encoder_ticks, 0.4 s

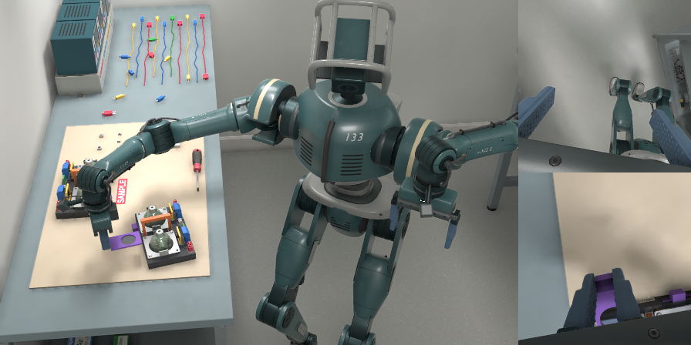R joints 70 55 -54 68 -108 103 52, 528 -450 89, 0 0 -100, -69 -72 0, 19. L joints -13 128 36 104 131 -97 33, 365 316 323, 0 0 -100, 0 -100 0, 110. Torso joints 366. Base. Camera 1486 542 1339, -69 -38 -61, -48 88 -1
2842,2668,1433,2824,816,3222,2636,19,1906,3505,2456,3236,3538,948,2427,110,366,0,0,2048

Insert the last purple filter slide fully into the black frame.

2785,2663,1421,2812,809,3151,2630,11,1906,3504,2456,3236,3537,948,2427,110,366,0,0,2048
